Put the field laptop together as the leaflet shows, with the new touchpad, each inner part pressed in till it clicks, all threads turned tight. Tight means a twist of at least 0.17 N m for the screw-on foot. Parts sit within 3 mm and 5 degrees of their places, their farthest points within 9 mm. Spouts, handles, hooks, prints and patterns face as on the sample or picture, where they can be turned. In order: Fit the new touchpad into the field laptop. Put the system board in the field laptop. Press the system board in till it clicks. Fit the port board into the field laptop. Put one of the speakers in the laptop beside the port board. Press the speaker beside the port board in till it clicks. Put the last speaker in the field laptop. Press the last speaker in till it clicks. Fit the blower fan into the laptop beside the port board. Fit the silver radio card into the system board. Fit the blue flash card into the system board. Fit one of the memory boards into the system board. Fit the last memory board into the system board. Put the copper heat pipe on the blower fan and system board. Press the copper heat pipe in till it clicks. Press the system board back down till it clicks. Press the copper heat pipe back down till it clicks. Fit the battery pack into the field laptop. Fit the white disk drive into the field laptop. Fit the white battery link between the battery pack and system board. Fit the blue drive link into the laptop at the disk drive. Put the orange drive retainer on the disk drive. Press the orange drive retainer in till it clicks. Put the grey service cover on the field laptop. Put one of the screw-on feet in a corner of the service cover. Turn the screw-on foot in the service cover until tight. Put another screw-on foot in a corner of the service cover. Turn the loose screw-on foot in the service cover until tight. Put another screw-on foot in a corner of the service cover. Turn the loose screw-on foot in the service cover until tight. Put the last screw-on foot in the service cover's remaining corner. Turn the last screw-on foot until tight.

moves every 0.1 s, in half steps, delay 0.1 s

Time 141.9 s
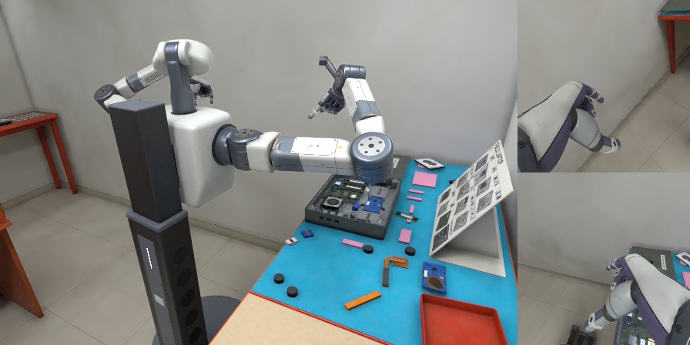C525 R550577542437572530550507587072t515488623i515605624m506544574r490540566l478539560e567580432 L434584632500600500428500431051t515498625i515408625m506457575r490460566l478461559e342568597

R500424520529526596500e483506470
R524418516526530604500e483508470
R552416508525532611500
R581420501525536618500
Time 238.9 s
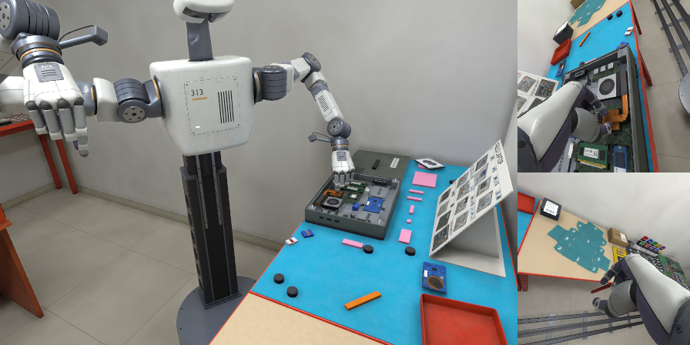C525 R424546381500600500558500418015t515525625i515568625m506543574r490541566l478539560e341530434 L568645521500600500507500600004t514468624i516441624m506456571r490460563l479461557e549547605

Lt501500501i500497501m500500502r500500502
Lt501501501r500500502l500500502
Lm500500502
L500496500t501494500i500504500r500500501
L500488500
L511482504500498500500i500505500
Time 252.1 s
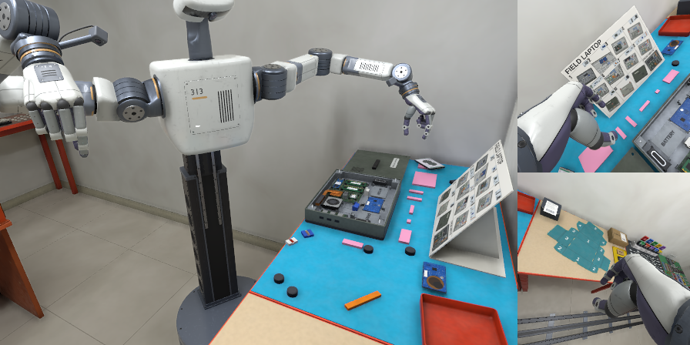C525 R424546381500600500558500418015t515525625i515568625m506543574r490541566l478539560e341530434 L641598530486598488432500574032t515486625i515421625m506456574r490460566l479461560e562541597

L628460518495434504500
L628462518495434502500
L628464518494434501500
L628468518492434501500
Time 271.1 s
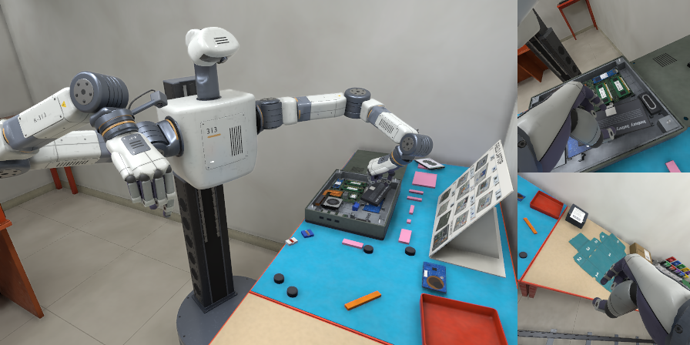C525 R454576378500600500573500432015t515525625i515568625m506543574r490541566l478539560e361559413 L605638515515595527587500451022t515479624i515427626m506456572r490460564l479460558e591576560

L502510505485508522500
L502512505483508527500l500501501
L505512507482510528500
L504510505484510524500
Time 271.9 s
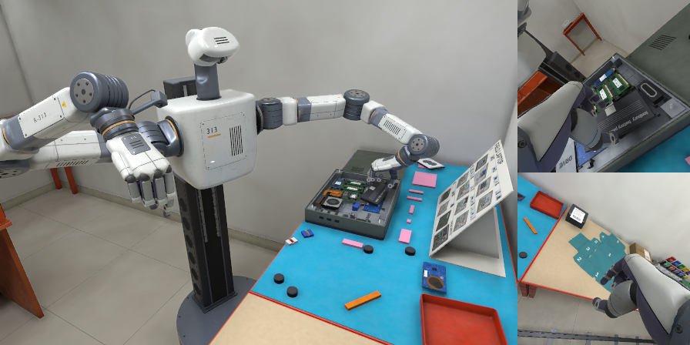C525 R454576378500600500573500432015t515525625i515568625m506543574r490541566l478539560e361559413 L605642516490599509580513441033t515486624i515421626m506456574r490460566l478461559e591577561

hold
hold
L500502500501500502500
L500508500
L498514501502500504500
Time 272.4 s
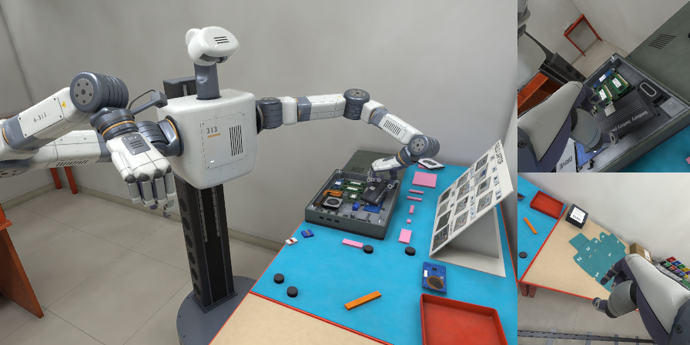C525 R454576378500600500573500432015t515525625i515568625m506543574r490541566l478539560e361559413 L605642516490599509580514441033t515486624i515421626m506456574r490460566l478461559e591577561

L498518501502500504500
L498516501502500504500
L499512503502500504500
hold
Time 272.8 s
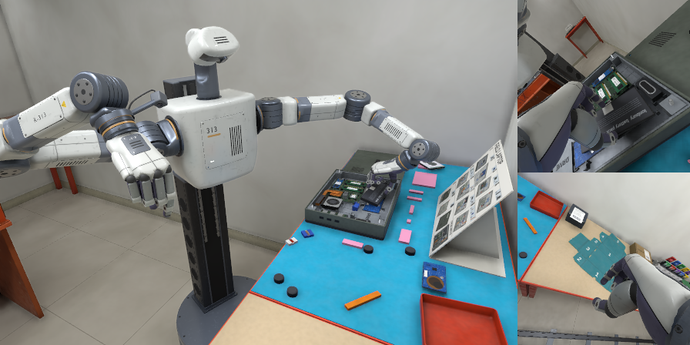C525 R454576378500600500573500432015t515525625i515568625m506543574r490541566l478539560e361559413 L604645516487599510579517441033t515486624i515420626m506456574r490460566l478461559e591579560

hold
hold
Li499499500
Lt500495500
L500504500i499500500
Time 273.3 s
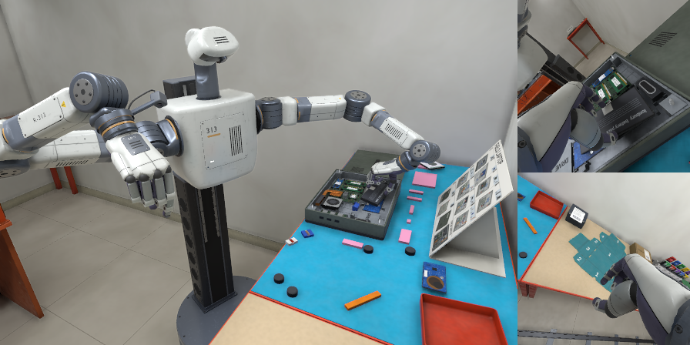C525 R453576378500600500573500432015t515525625i515568625m506543574r490541566l478539560e361559413 L604645516486598511579518441033t515487624i515421625m506456574r490460566l478461559e591579559

hold
Lt500495500i501500500
hold
Lt499500500i501501500
Lt500493499i500508499m500500499r500500499l501500499
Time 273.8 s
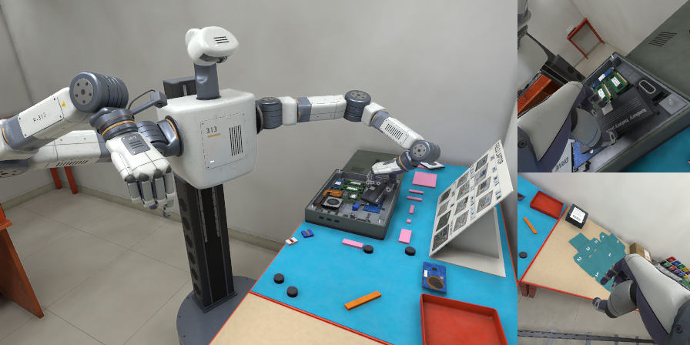C525 R453576378500600500573500432015t515525625i515568625m506543574r490541566l478539560e361559413 L604645516486598511579518441030t515484624i515420625m506456574r490460566l478461559e591579559

Lm500500498r500500498l501500498
Lt500492499i500508499m500500497r500500497
Lt501491499i501508500m500500497r500500497l500500498
Lt501490499i501509500m500500497r500500497l500500498
Lt501488498i501510499m500500497l500500498
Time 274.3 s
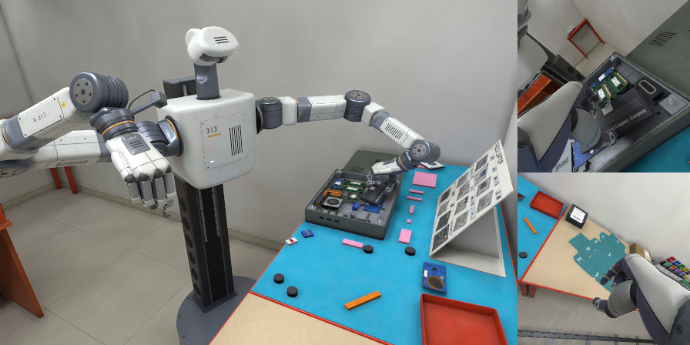C525 R453576378500600500573500432015t515525625i515568625m506543574r490541566l478539560e361559413 L604645516486598511579518441030t515484624i515423625m506456570r490460562l479461557e591579559

Lt501487498i501511498m500500497r500499498l500499498
Lt501486498i501512498m500500497r500499498
Lt501485498i501512499r500499498l500499498
Lt501484497i501513498m500499498r500499498
Lt501482497i501514498m500499498r500499498l500499498
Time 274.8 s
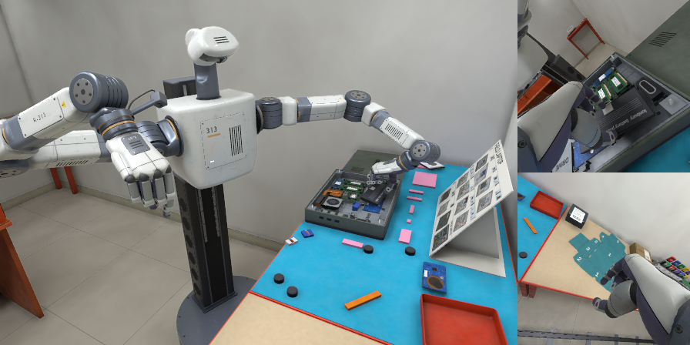C525 R453576378500600500573500432015t515525625i515568625m506543574r490541566l478539560e361559413 L604645516486598511579518441028t515484624i515424625m506456566r490459560l479460554e591579559

Lt501481497i502515497r499499498
Lt501480496i502517497m500500498r499499498l500499498
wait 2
L501502502
L501500502
L501494502498498496500
L501490502494494492500m500499499r500499499
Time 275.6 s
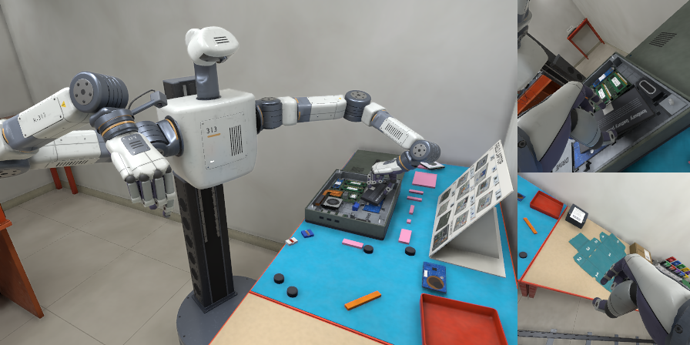C525 R454576378500600500573500432015t515525625i515568625m506543574r490541566l478539560e361559413 L604645516486598511579518441028t515483624i515424625m506456564r490458557l478458552e591579559

L501486502489488485500
L502486504488482481500
L501490502488484483500
L501494502490488487500
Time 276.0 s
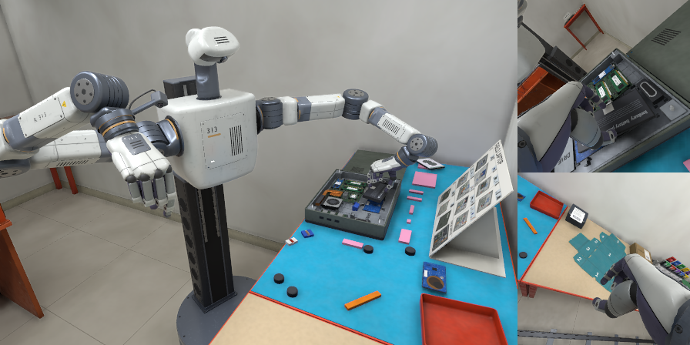C525 R454576378500600500573500432015t515525625i515568625m506543574r490541566l478539560e361559413 L605643517495600504585506448029t514483624i516424625m506455563r490457556l478458551e589577567

L500496500
L500496500497496497500
hold
hold
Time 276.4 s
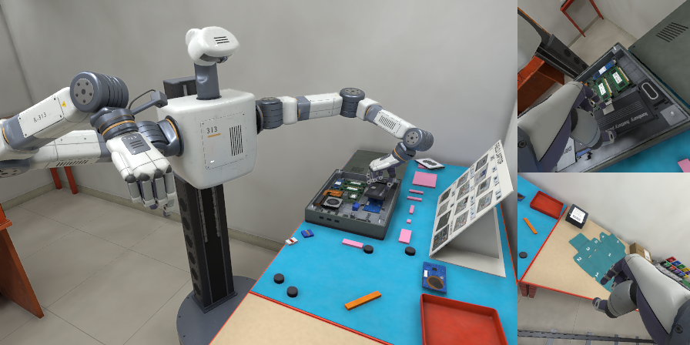C525 R454576378500600500573500432015t515525625i515568625m506543574r490541566l478539560e361559413 L605643517500600500587500451028t514483624i516424626m506455563r490457556l478458551e588577569

L499502503500494500500
L499506503500486500500
L499514503500484500500
L499518503500488500500
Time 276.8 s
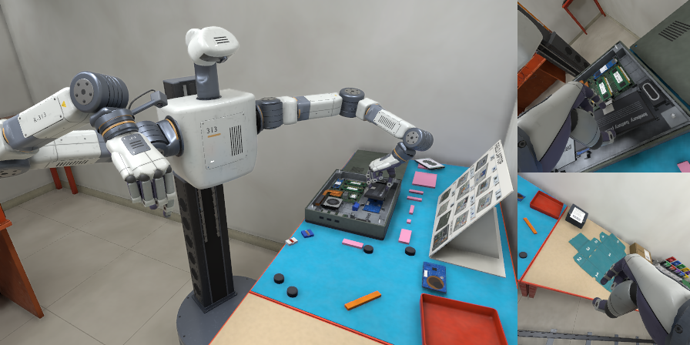C525 R454576378500600500573500432015t515525625i515568625m506543574r490541566l478539560e361559413 L605643517500600500590500456028t512483624i516424626m506455563r490457556l478458551e588578570

L499518503500494500500
L496512502
L498506501
hold
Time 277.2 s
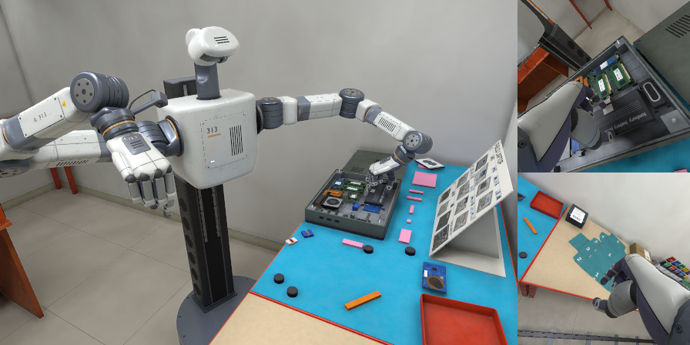C525 R454576378500600500573500432015t515525625i515568625m506543574r490541566l478539560e361559413 L605646517500600500591500459029t512483624i516424626m506455563r490457556l478458551e588578570

hold
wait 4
L501508502
L501514502
L500518500
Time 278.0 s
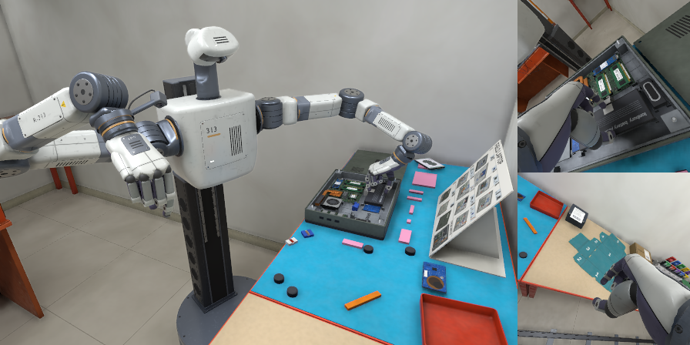C525 R453576378500600500573500432015t515525625i515568625m506543574r490541566l478539560e361559413 L605646517500600500591500459028t512483624i516424626m506455563r490457556l478458551e588578570

L502524499
L503528501
L503532501
hold
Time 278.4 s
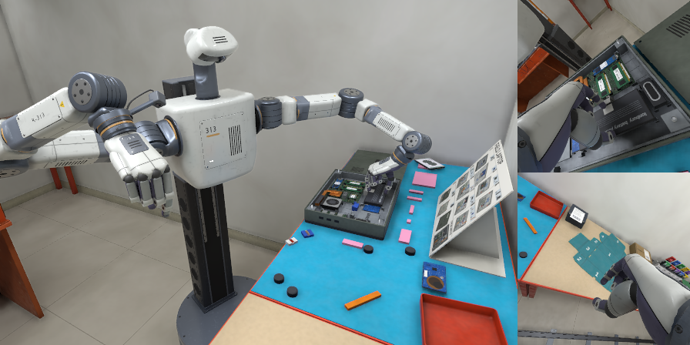C525 R453576378500600500573500432015t515525625i515568625m506543574r490541566l478539560e361559413 L604646517499600500591500459029t512483624i516424625m506455563r490457556l478458551e588578570

hold
L505532502
hold
hold
hold
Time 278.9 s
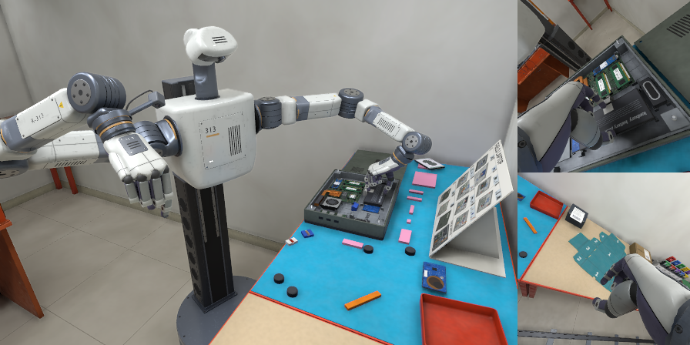C525 R453576378500600500573500432015t515525625i515568625m506543574r490541566l478539560e361559413 L604646517499600500591501459028t513482624i516423625m506455563r490457556l478458551e588579569

hold
hold
hold
hold
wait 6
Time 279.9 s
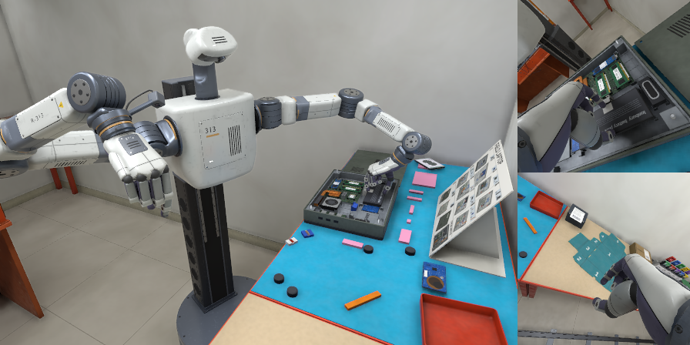C525 R453576378500600500573500432015t515525625i515568625m506543574r490541566l478539560e361559413 L604646517499600500591501459028t513481624i516422625m506455563r490457556l478458551e588579569

hold
hold
hold
hold
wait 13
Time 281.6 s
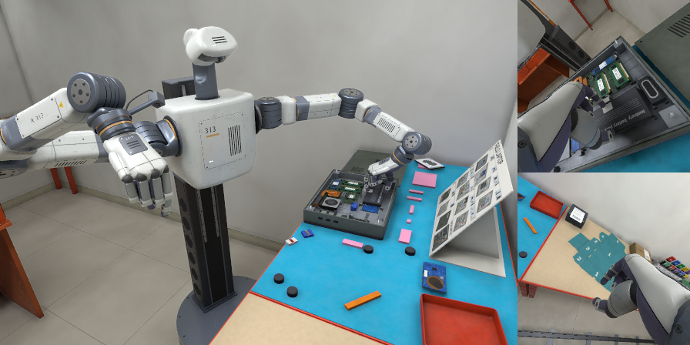C525 R453576378500600500573500432015t515525625i515568625m506543574r490541566l478539560e361559413 L604646517499600500591501459027t513480623i516421625m506455563r490457556l478458551e588579569

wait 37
Lt503484497i501522496
L508528503t503486498i501519497m500501501
L508524503t502495500i500511499m500501505r500500503l501502502
L507520501t502504501i500503500m500500508r500504506l501502506
